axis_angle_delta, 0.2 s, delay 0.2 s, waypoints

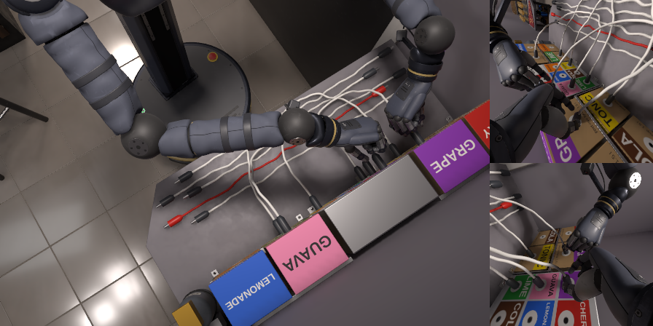R 667 122 216, 70 10 -71, 13 96 26, 10, tips 15 29 124, 15 65 125, 6 44 71, -10 40 62, -21 39 58. L 683 240 202, 70 10 -71, 12 96 25, 10, tips 15 -29 124, 15 -65 125, 6 -43 72, -10 -41 64, -22 -40 58. Camera 637 -229 1117, -15 13 -98, 64 76 0

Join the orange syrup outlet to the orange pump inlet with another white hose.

right position: -7.3 -8.5 3.3; rotation: 0.48 -0.05 -0.87 12.7; gripper: 1.5; thumb: 0.0 -0.3 0.0; index: 0.0 0.3 0.0; middle: 0.0 0.0 0.3; ring: 0.0 0.0 0.2; little: 0.0 0.0 0.2
left position: -3.9 1.7 2.9; rotation: -0.37 -0.18 0.91 17.7; gripper: 1.5; thumb: 0.0 0.3 0.0; index: 0.0 -0.3 0.0; middle: 0.0 0.0 0.1; ring: 0.0 0.0 0.2; little: 0.0 0.0 0.2
